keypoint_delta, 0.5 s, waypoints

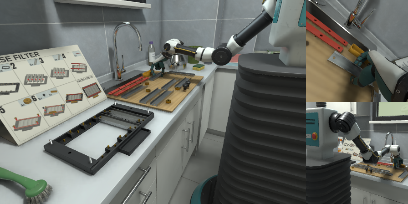R 26 330 1145, 0 100 0, -88 0 47, 43, tips 15 18 124, 23 76 125, 6 76 125, -10 40 66, -21 39 60. Base. Camera 359, -1 43 91, 100 2 0

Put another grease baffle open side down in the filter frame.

R500500500480499512521499490t501514498i500493500m500490498r500500498l500500498 B500500500
